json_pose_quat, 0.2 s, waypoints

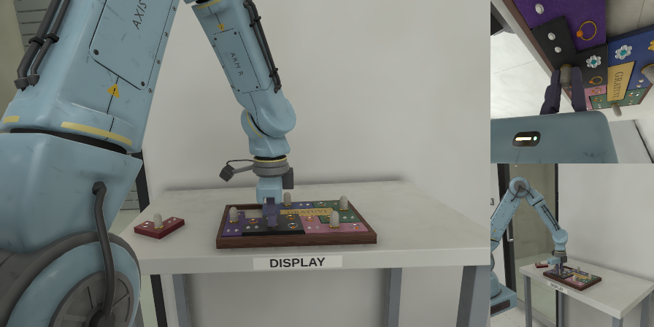R 413 -192 48, 0 0 -100, 100 -10 0, 16. Camera -127 -174 284, 97 5 -23, 4 -100 -6
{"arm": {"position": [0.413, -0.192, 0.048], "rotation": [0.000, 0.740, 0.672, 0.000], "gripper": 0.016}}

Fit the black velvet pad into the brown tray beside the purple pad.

{"arm": {"position": [0.413, -0.192, 0.044], "rotation": [0.001, 0.737, 0.676, 0.000], "gripper": 0.006}}
